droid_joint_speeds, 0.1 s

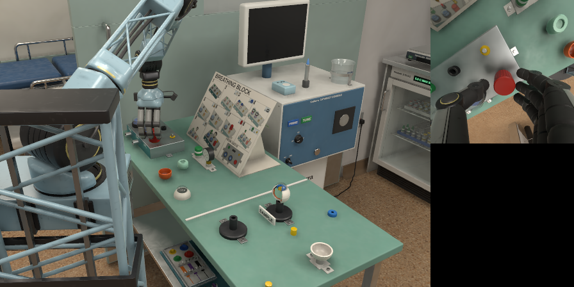R joints 38 55 42 96 -46 51 -149, 742 -117 96, -5 0 -100, -99 12 5, 55, tips 0 -40 176, 30 38 178, 0 38 178, -30 38 178. Torso joints 617. Base. Camera -779 -287 790, 89 -4 -45, -5 -100 0

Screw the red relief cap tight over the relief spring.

[0.00, 0.00, 0.00, 0.00, 0.00, 0.00, 0.00, 0.65, 0.000, 0.022, 0.000, 0.000, -0.025, 0.002, 0.000, 0.000, 0.000, 0.000, -0.011, 0.001, 0.000, 0.000, 0.000, 0.00]
